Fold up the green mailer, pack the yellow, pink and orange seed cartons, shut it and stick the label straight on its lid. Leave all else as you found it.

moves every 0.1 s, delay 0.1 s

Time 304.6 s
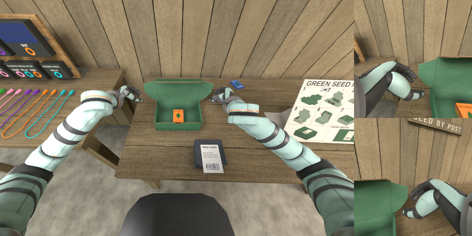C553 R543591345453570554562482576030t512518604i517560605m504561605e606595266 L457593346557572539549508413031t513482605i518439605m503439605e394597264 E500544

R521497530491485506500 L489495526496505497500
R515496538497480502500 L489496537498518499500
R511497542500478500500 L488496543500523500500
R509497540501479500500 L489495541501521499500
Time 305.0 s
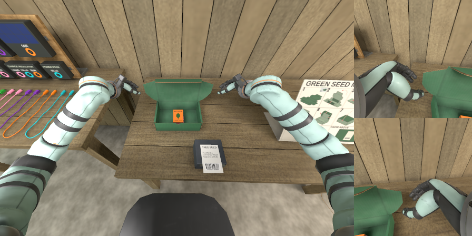C553 R552590360436571528541501591030t512518604i517560605m504560605e612582270 L452591360564571528540499408031t513482605i518439605m503439605e394589272 E500544

R506497523501487500500 L493496524501513499500
R502498506 L498497507
hold
hold
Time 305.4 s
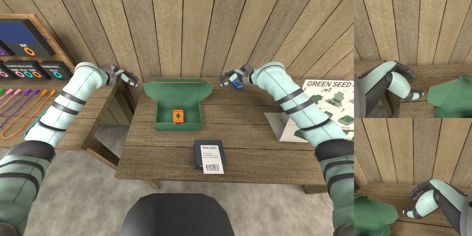C553 R555589368431571518526501596030t512518604i517560605m504560605e611580273 L450590369569571517525499403031t513482605i518439605m503439605e395585275 E500544

hold
hold
R499501500 L500500500
hold
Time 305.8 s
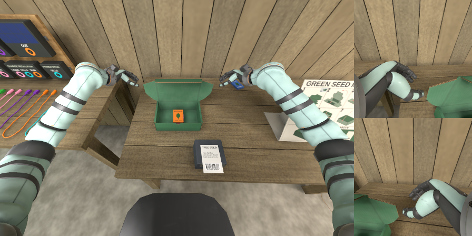C553 R554589368432571519526500596030t512518604i517560605m504560605e611580273 L450590369569571518525500403031t513482605i518439605m503439605e395586276 E500544

R500499499
hold
hold
hold
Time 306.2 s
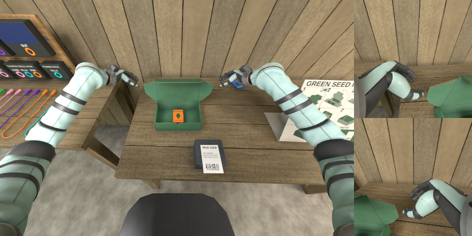C553 R554590369432571519527500596030t512518604i517560605m504560605e610580273 L450590369569571518525500403031t513482605i518439605m503439605e395586276 E500544

R494501498t501505500i500496500m500496500 L505501499t500493500i500505500m500505500
R489503497 L511503498
R487503497m500496500 L513503497i500505500m500506500
R487503497t500504500i500496500m500496500 L512503497t500495500i500505500m500506500
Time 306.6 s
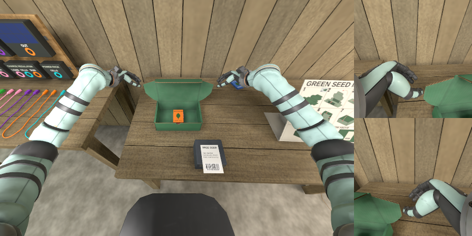C553 R551591368432571519527500596023t513522604i517557605m504557605e610581274 L453591369569571518525500403022t513477605i518443605m503443606e396587276 E500544

R487503497t500504500m500496500 L512503497t500495500i500505500m500506500
R487503497t500504500i500497500m500496500 L512503497t500495500i500505500m500506500
R487503498t500504500i500496500m500495500 L512503496t500495500i500505500m500506500
R488503498t500504500m500496500 L511503497t499495500i500505500m500506500
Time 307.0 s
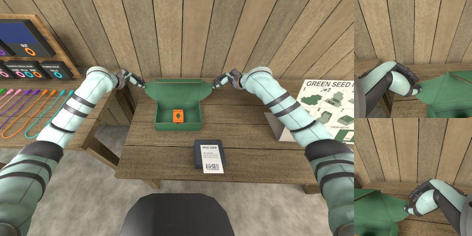C553 R545594367432571518527500596014t513527605i517553605m504552605e606584275 L460594368568571518525500403009t513471605i518449605m503450606e399589277 E500544

R493501498t500504500i500496500m500495500 L507501498t499494500i500506500m500506500
Rt500505500i500496500m500495500 Lt500494500i500506500m500506500
Rt500505500i500496500m500495500 Lt500499499i500506499m500501499
Rt500505500i500496500m500495500 Lt501490496i499505497m501505497
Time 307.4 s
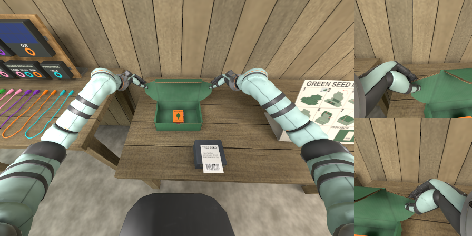C553 R543594367432571519526500596005t513531605i517549605m504548605e606584276 L461594367569571518525500403001t512468606i518455606m503454607e400590277 E500544

Rt499500500i500496500m500500499 Lt503475488i499513493m501510494
Ri500496500m500501499 Lt506463477i498520487m501514492
R500498498t500500499i500495500 Lt507461475i497522487m501516491
R500497498t502517494i500492497m500493498 L500497498t506463475i495521487
